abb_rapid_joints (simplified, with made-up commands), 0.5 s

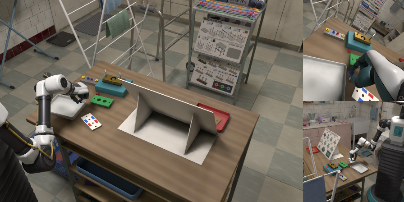R joints 2 19 124 -1 -87 42, 438 -334 72, 13 8 -99, 83 -56 7, 3, tips 15 34 124, 15 61 125, 7 44 64, -10 42 57, -22 41 52. Torso joints 360. Base. Camera -612 -786 993, 76 7 -65, 9 -100 -1
MoveAbsJ [2.3,19.0,123.6,-0.9,-87.2,42.3], v10, fine, tool0;
g_MoveTo 3.3;
Set_thumb [15.2,34.3,124.3];
Set_index [15.5,60.9,125.2];
Set_middle [6.5,44.3,64.5];
Set_ring [-9.6,42.5,57.2];
Set_little [-21.6,41.5,52.4];
Set_torso [359.6];
Set_base [0.0,0.0,0.0];

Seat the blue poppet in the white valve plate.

MoveAbsJ [-8.3,22.9,127.5,-8.1,-81.3,68.9], v100, fine, tool0;
g_MoveTo 0.0;
Set_thumb [15.2,41.3,122.5];
Set_index [16.4,54.3,123.4];
Set_middle [6.4,44.3,64.3];
Set_ring [-9.7,42.7,57.0];
Set_little [-21.3,41.5,52.5];
